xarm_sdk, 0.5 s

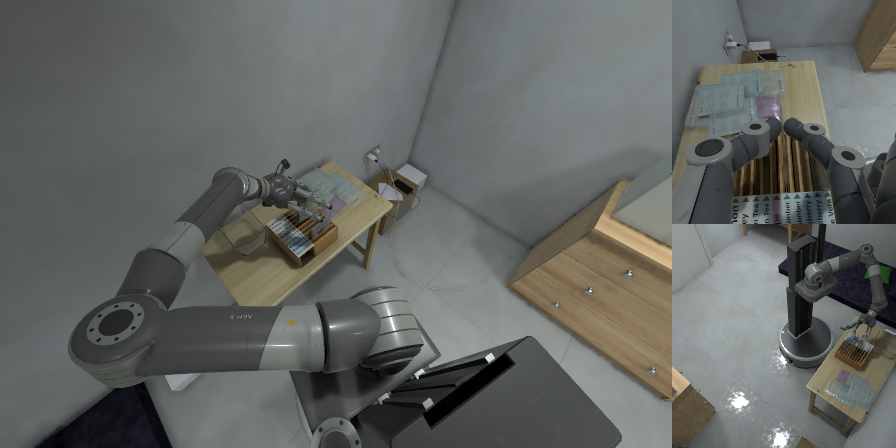R 582 -62 284, 18 -77 -61, -98 -18 -5, 1, tips 0 -15 177, 30 120 162, 0 10 180, -30 115 165. Base. Head -28 55. Camera 4 123 933, 51 -27 -82, -47 -88 0
arm.set_servo_cartesian([581.6, -61.5, 284.3, -175.1, -52.0, -83.3])
arm.set_gripper_position(6)
arm.move_thumb(0.0, -14.8, 176.7)
arm.move_index(30.3, 119.7, 161.5)
arm.move_middle(0.0, 9.6, 179.9)
arm.move_ring(-30.3, 115.2, 165.0)
base.move(0.0, 0.0, 0.0)
head.move(-27.9, 54.9)

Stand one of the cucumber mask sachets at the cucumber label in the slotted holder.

arm.set_servo_cartesian([581.2, -57.5, 259.0, -175.4, -51.8, -83.1])
arm.set_gripper_position(0)
arm.move_thumb(0.0, -10.7, 174.8)
arm.move_index(30.3, 120.9, 160.7)
arm.move_middle(0.0, 1.2, 176.9)
arm.move_ring(-30.3, 120.5, 160.3)
base.move(0.1, 0.0, 0.0)
head.move(-27.9, 55.0)
